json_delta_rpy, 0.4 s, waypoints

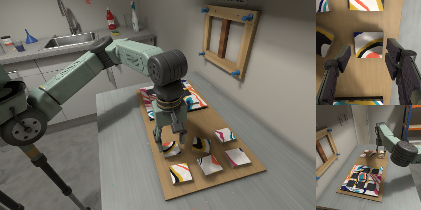R 643 -160 59, 0 0 -100, -99 12 0, 59. Base. Camera 525 -485 459, 21 78 -60, 94 -32 -8

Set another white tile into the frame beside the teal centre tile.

{"arm": {"position": {"x": -1.2, "y": 0.6, "z": -26.5}, "rotation": {"roll": 0.0, "pitch": 0.1, "yaw": 0.5}, "grip": 0.60}, "base": {"forward": -0.2, "left": 0.0, "turn_left": 0.0}}
